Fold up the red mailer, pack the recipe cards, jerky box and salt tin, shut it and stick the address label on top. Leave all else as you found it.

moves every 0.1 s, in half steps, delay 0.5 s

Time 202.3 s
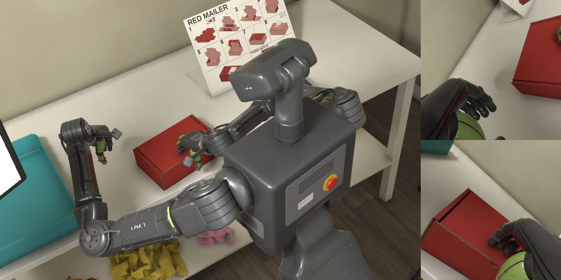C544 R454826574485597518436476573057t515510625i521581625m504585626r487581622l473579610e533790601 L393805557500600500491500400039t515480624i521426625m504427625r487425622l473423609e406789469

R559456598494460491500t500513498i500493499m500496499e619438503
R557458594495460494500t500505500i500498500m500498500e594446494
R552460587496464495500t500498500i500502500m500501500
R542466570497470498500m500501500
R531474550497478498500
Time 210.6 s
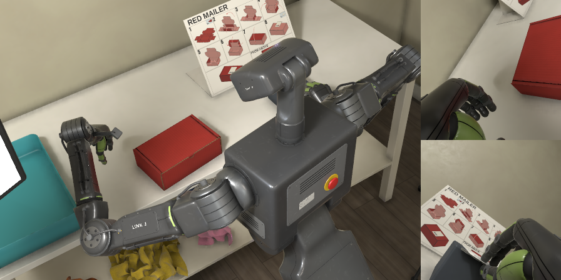C544 R550830641453547575475412540000t515539624i521553626m504554625r487552621l473550610e617765592 L393805558500600500491500400040t515481624i521425625m504426625r487425622l473423609e406789469

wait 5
R500492500
R499474502
R497458505
R497452505
R495446507t501510496r501500500
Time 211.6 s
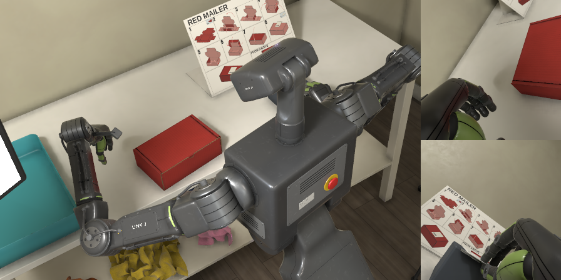C544 R550829641453547575475412540000t515540624i521553625m504554625r487552621l473550610e617765592 L393805557500600500491500400040t515481624i521425625m504426625r487425622l473423609e406789469

R494442508
R494438508
R497432505
R497434501
R499442497
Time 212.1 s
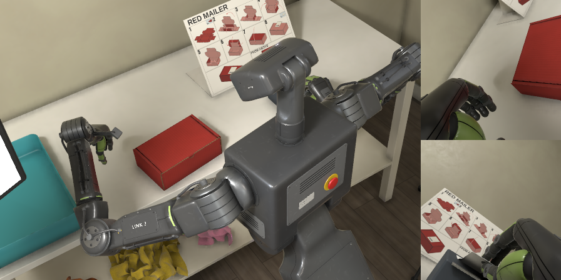C544 R549821643453547574475412540000t515542623i521552625m504553625r487551620l473550610e622760587 L393805558500600500491500400040t515481624i521425625m504426625r487425622l473423609e406789469

R501460496
R501480498
R500492500502500501500
hold
hold
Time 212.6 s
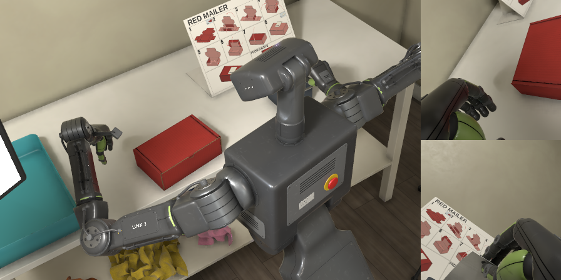C544 R547805645453548574475412540000t515542623i521552625m504553625r488551621l473550610e629753578 L393805557500600500491500400040t515481624i521425625m504426625r487425622l473423609e406789469

R472498481501498498500t501509497i499492497m500495498 L521502515496520495500t500495500i500505500m500505500r500505500l500505500
R440494464502496497500 L545508533494542491500
R415492454502494497500 L564514551491558489500t500495500i500505500m500505500r500505500l500505500
R403494451503492495500 L574520558489566488500t500496500i500505500m500504500r500505500l500504500
R396494446503492495500 L576528559489562488500t500492498i500504499m500502499
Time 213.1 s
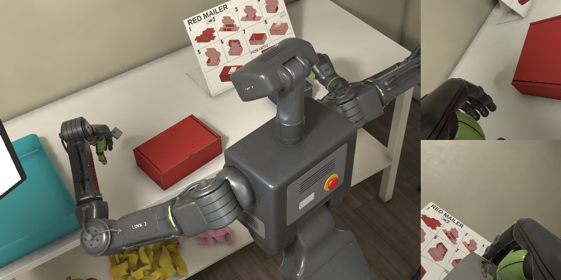C544 R548801645453547575475412540000t515542623i521552625m504553625r488551621l473550610e630752576 L393805558500600500491500400040t515481624i521425625m504426625r487425622l473423609e406789469

R395492441503492495500 L571534556491554489500t500498500i500502500m500502500r500502500
R396490439503492495500 L553536539496536492500t501490498i500505499m500503499
R394488440505492496500e417544569 L536534522499518497500t500503500i500499500m500499500
R394490440505492496500e401544568 L514522507500506500500t500503500i500499500m500500501
R392490441505492493500e392544559 Lm500499501
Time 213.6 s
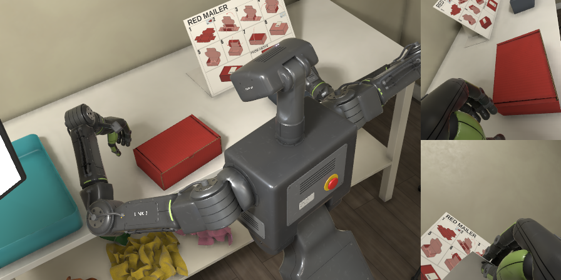C544 R528800634451547573470412537000t515541623i521552625m503552625r488551621l473550610e621759588 L408809569508599491447496415027t515474624i521433625m504432625r487432622l473430609e410787492

R392492441505492493500e384544549 L499498497t500501501
R394490442505492496500e379540539
R395492441503492495500e375538526
R397496442503492495500e374534514
R395502441502492497500e374532504
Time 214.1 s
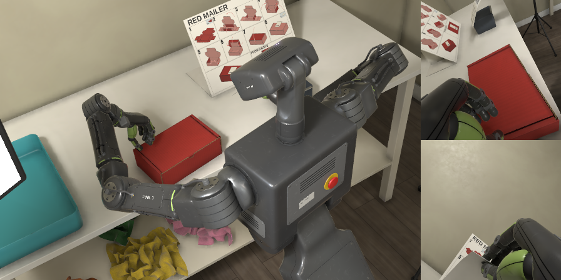C544 R500798618448547571464412531000t515541623i521552625m503552625r488551621l473550610e597772605 L418817577509598485429496430023t515472624i521434625m504433626r487433622l473431609e415787502

R397508442502494497500e377532492
R400516444502494497500e385532480
R408524447t500509497m501495497e398530472
R427522458501496498500e421522473
R448514470e447516478
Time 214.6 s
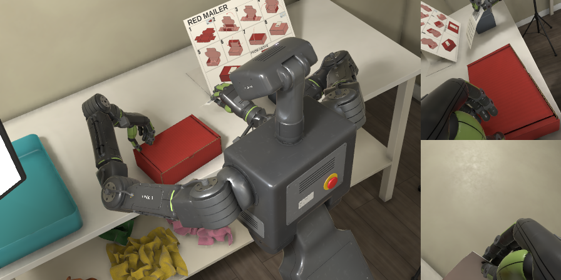C544 R471797603445547569458413525000t515541623i521552625m503552625r488551621l473550610e563782610 L418817577509598485429496430024t515472624i521434625m504433626r487433622l473431609e415787502

R475508483e475510488
Re493502495
hold
hold
hold
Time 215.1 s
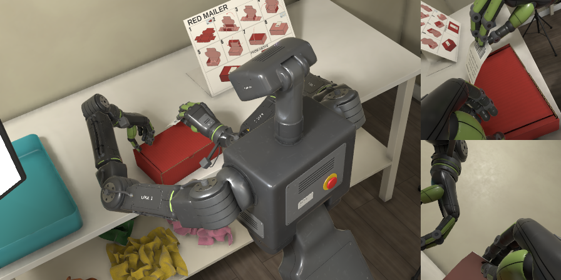C544 R446803589444547568455414522000t515541623i521552625m504552625r488551621l473550610e538789603 L418817577509598485429496430024t515472624i521434625m504433626r487433622l473431609e415787502

hold
hold
R503498499
hold
R503498499
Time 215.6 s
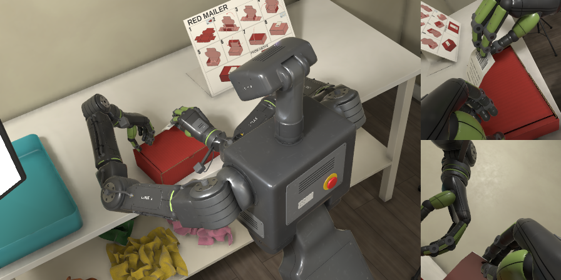C544 R444803588443547568455414522000t515541623i521552625m504552625r488551621l473550610e538790603 L418817577510598485429496430024t515472624i521434625m504433626r487433622l473431609e415787501

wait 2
R502512497
R502526494
R501532491
R501532491
R505530489e496514492
R510528485e497512493 L506498502
R513526485 L524504514
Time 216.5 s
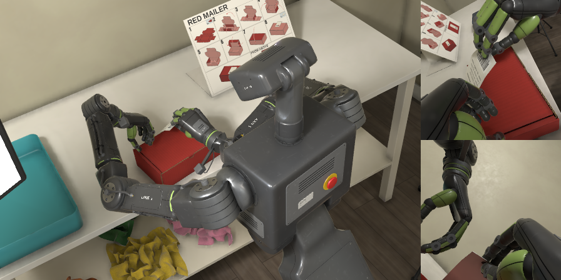C544 R445806587443547568455414522000t515541623i521552625m504552625r488551621l473550610e538791602 L418817577509598485429496430024t515472624i521434625m504433626r487433622l473431609e415787501

R513526485 L545508530
R515528486 L560514541
R513530487 L563514546
R510530490 L561514542
R507526490 L553514536
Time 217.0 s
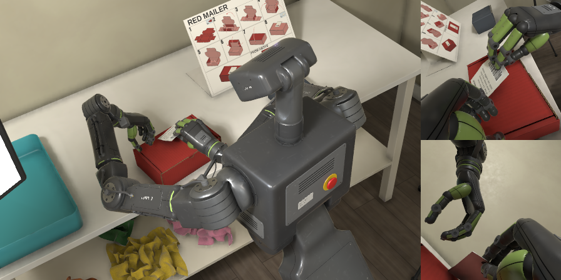C544 R446815584443547568455414522000t515541623i521552625m504552624r488551621l473550610e538796599 L420818579510598485429496430024t515472624i521434625m504433626r487433622l473431609e416787503

R505514493e498504496 L537518523
Re497498501 L523522513
R500498500 L511526505
L506526502
L504516498
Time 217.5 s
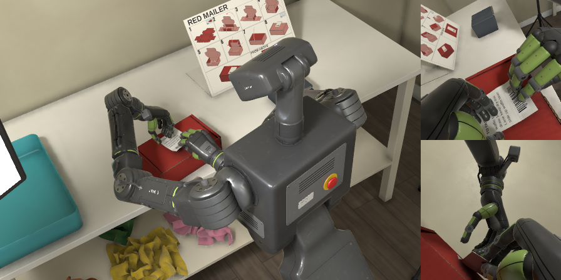C544 R449823581443547568455414522000t515541623i521552625m504552624r488551621l473550610e539801596 L435822590509598485429496430024t515472624i521434625m504433626r487433622l473431609e424789512

hold
L501510496
Lm500496502r500497501
Rt499507498i500494498m500498499
Rt500502499i500498499m500499499 L501512496m500495502r500496502
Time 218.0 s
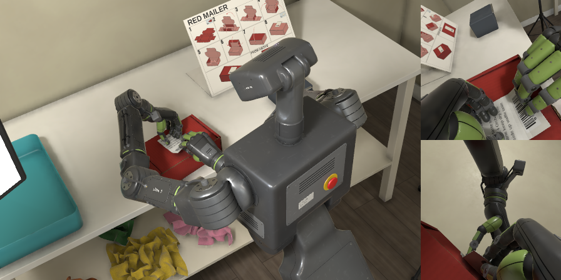C544 R449824581443547568455414522000t515540624i521552625m504550624r488551621l473550610e538801596 L438827593509599486429497430022t515472624i521434625m504436624r488435621l473431609e426791513

Rt500499500i500501500m500501500r500501500l500501500 L501514496m499495503
R500496500t500497500i500503500m500503500r500504500l500504500 L501516496m499494503r500495502
R498492499t500495500i500505500m500506500r500506500l500505500
R497490501t500489500i500511500m500511501r500510500l500516500 Lm499493503
R498492499t500488500i500509500m500510501r500509501l499515500 Lm499492503r499494502
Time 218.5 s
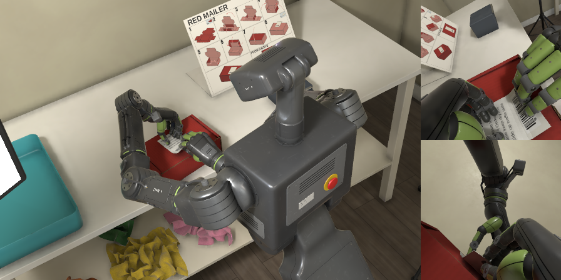C544 R449824581443547568455414522000t515540624i521553626m504551624r488551621l473550610e538801596 L438827593509599487429497430022t515472624i521434625m504436624r488435621l473431609e426791513

R502494497t500489500m500507501r499507501l500509499 Lm499492504
R507496493t500493500m500503501l500503499 Lm499491504r499493503
R510498490
R512498486t499498500l500501500 Lm499490504r499492503
R511498483t499500500 Lm499490504
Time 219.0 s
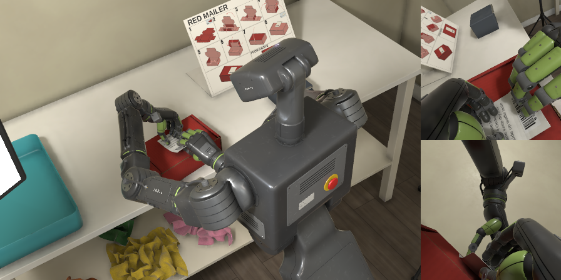C544 R448822581443547568455414522017t515530624i521563625m504561624r488561621l473564610e538800596 L438827593509599487429498430022t515472624i521434625m504436624r488435621l473431609e426791513

R512498482t500501500 Lr499491503
R514498480t501502500 Lm499489504
R510498490t501505500 Lr499491502
R506500495
R507500493e496498499 Lm500491504
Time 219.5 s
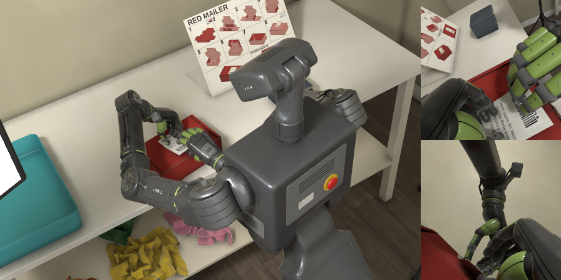C544 R449822580444547568455413522025t514523624i521564625m504564625r487565622l473567609e538801596 L438827593510599487429498430023t515472624i521434625m504435624r488435621l473431609e426791513

R508498491
R507498493
R506500492
R506500492
R506498495 Lr499494502
